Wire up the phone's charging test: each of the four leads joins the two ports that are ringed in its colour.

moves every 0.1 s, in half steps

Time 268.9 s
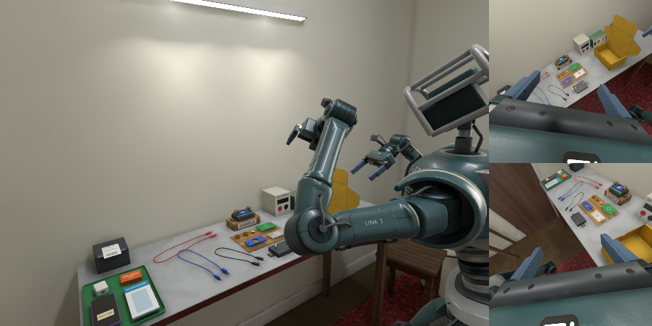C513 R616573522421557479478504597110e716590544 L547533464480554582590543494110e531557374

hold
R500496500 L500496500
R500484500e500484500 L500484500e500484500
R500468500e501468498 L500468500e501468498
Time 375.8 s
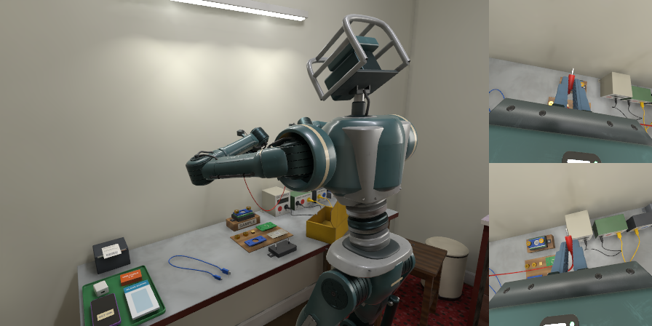C513 R549566585466579552584500555010e638537571 L492565551461567563585500553010e464546461

B496468493
B496470493
B496471493
B497473494
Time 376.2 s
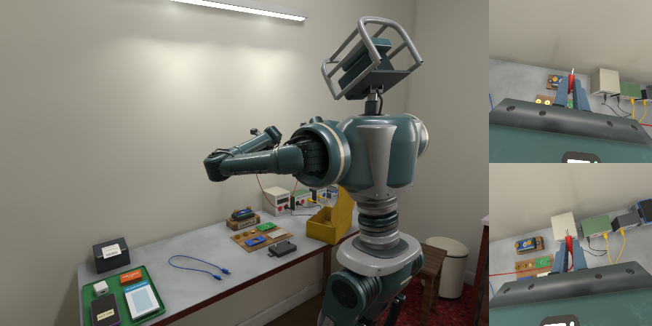C513 R564566592468579552585500553010e653537576 L506565559462567563586500551010e477546469

B497475495
B498478495
B498480495
B498482495
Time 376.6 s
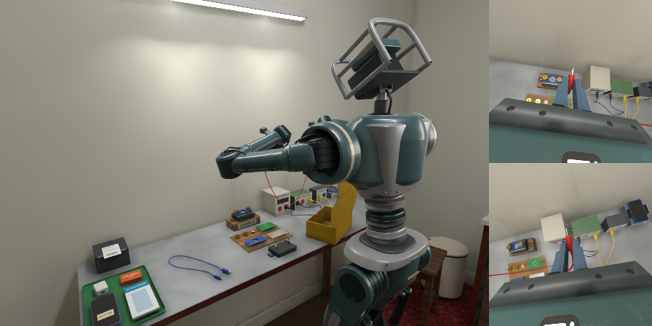C513 R575566597468579553586500552010e664537580 L516565565463567564587500550010e486546476

B498484496
B498487497
B499490498
B499493498
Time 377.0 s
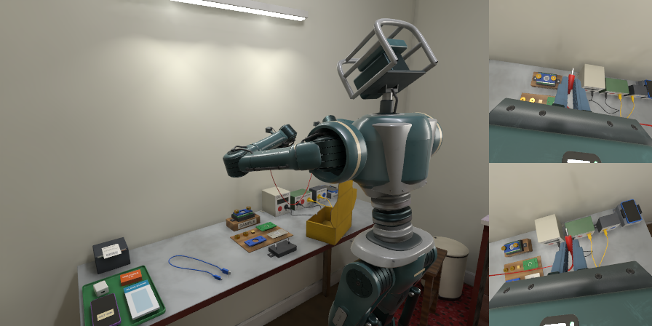C513 R581566599469579553586500551010e670537582 L522565568464567564587500549010e491546480

B500495499
hold
hold
hold
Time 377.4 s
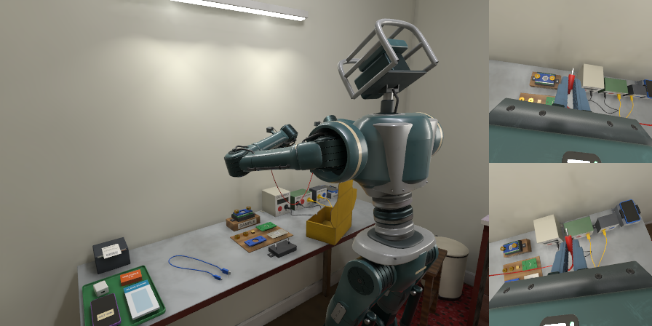C513 R582566600469579553586500551010e672537582 L523565568464567564587500549010e493546481

hold
hold
hold
hold
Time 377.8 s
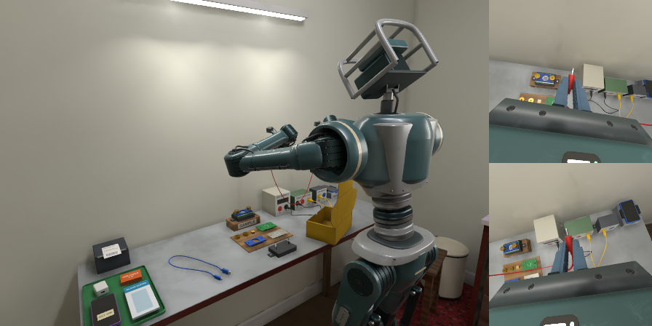C513 R582566600469579553586500551010e672537582 L523565568464567564587500549010e492546481

hold
R500526500497500498500 L507520507498500499500
R502556501492498495500 L517544515495498497500
R501586503488498493500 L524568522493498496500
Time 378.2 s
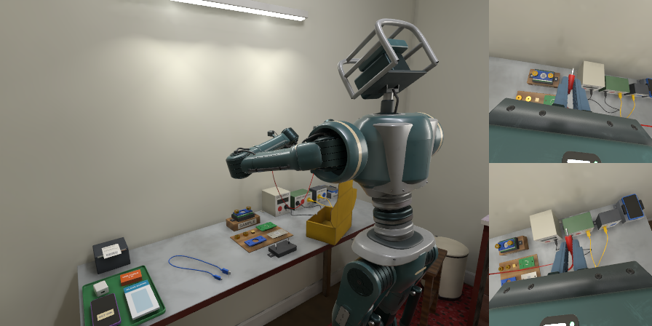C513 R582574600471582550586500551010e672539582 L525572571464570562587500550010e494548483

R502606501485498491500 L531584526492498495500
R500612500485498491500 L535594531490498494500
R502604501485498493500 L537600532488496493500
R502580501489498495500 L539602531488496493500
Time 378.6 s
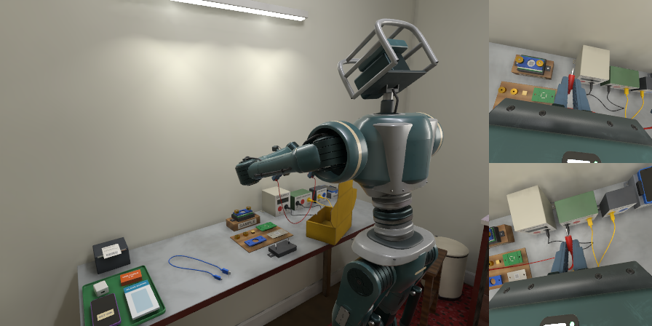C513 R582597601476588540585500552010e671548581 L533593577466576555586500552010e501557490

R502552501493498496500e494512499 L538600530490498494500
R501526498 L538602530490498494500
R501506498498500499500 L537600532490498494500
R500500500 L537600532490498494500
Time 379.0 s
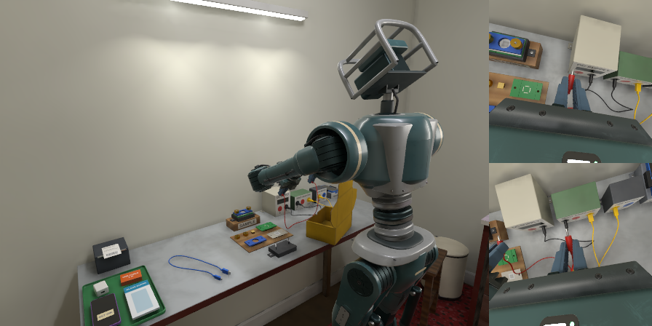C513 R582602600477590537585500553010e670550581 L541615585469582548585501553010e512566497

L535598531491496492500
R500500500 L526594523493498493500
L516584517493498496500
L506564509
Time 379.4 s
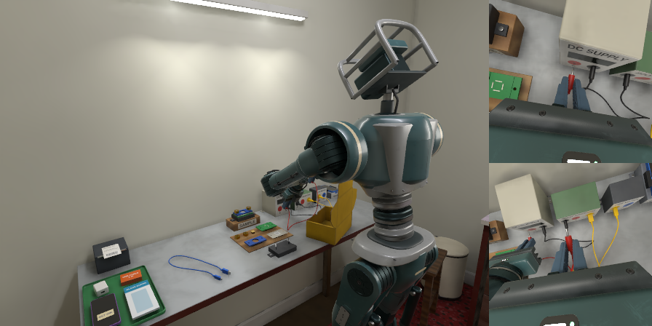C513 R582602601477590537585500553010e670550581 L546635589472586542583500555010e525573502

L502544504498500499500
L500522500
L498506499
hold
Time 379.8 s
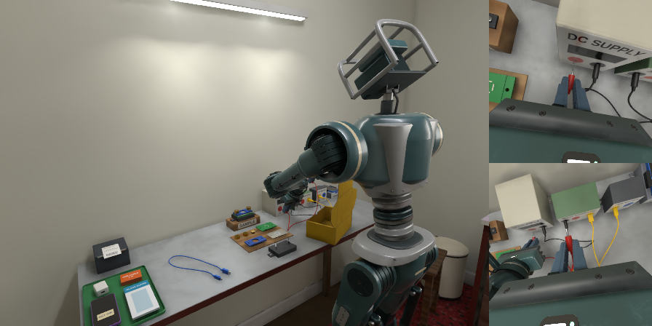C513 R582602601477590537585500553010e670550581 L546639590472586542583500555010e527575502

hold
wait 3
L498500503
L496500507
L496500510
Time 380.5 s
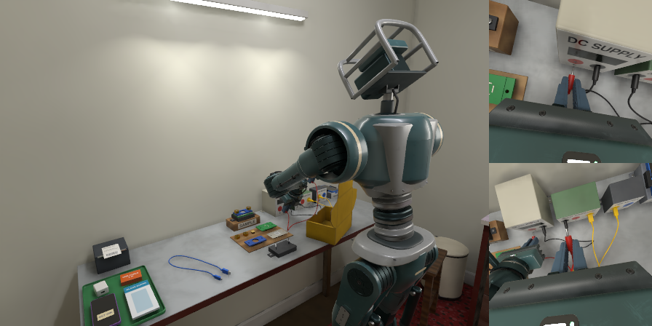C513 R582602601477590537585500553010e670550581 L545639590472586542583500555010e528574502

L495500511
L494500510
L495500508
L495500508
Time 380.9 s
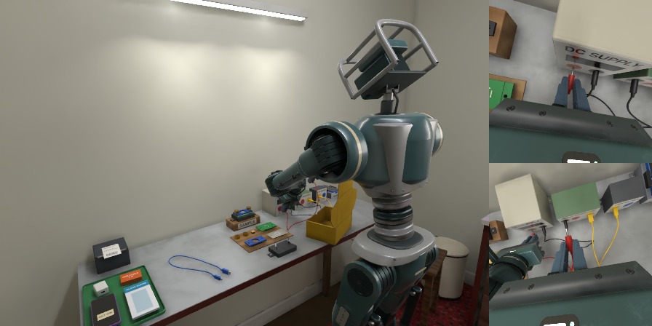C513 R582602601477590537585500553010e670550581 L544639593472586542583500555010e529574503

L495500508501500498500
L494500510
L492500509
L492500509
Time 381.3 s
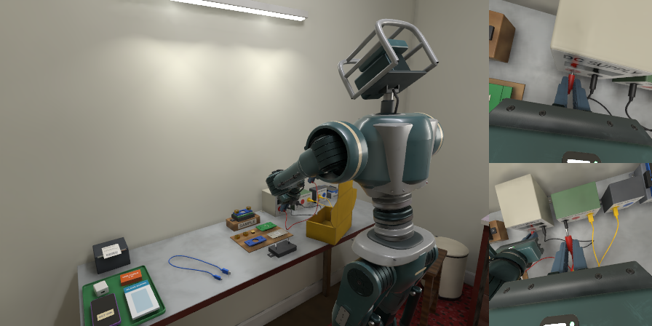C513 R582602600477590537585500553010e670550581 L543639594473587542584499555010e530573504

L491500511
L491500511
L489500514
L488500516
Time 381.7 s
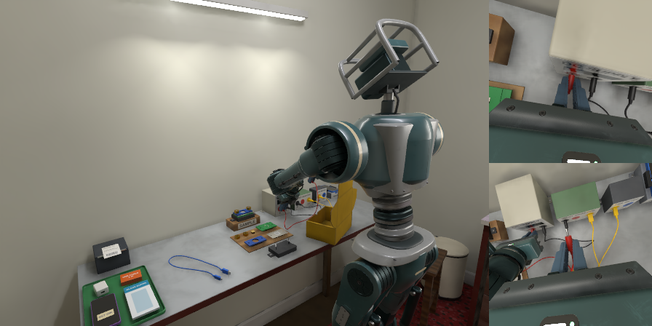C513 R582602600477590537585500553010e670550580 L542639596473587542583500555010e531573505

L487502518
L487502518
L485502521502500501500
L482502524
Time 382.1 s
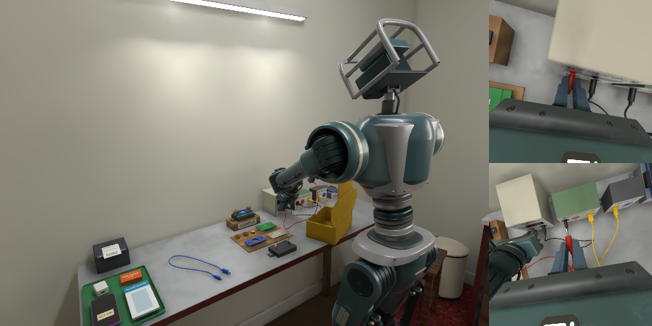C513 R582602600477590538585500553010e670550580 L542639596474588539583500555010e533572506

L498504503500500500500
L498502503505500503500
L498502503
hold
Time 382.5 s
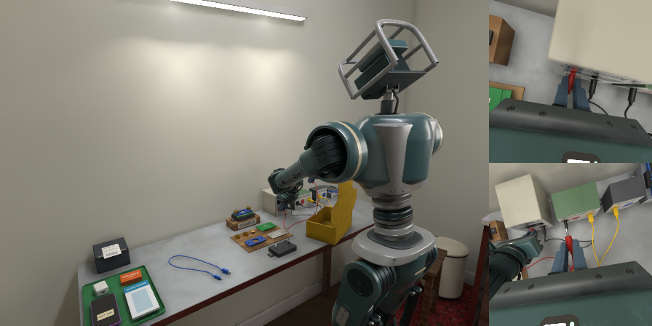C513 R582602600477590537585500553010e670550581 L542639596473587540583500556010e532572506

hold
hold
L500500500500500500500
hold
hold
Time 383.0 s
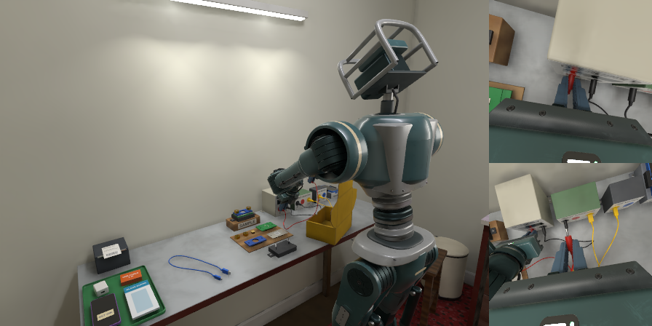C513 R582602601477590537585500553010e670550581 L542639596473587540583500556010e532572506

hold
hold
R500520507 L500502500500500500512
R499544516498498499500 L501498498
R500568526497498498500 L505480492503502502500
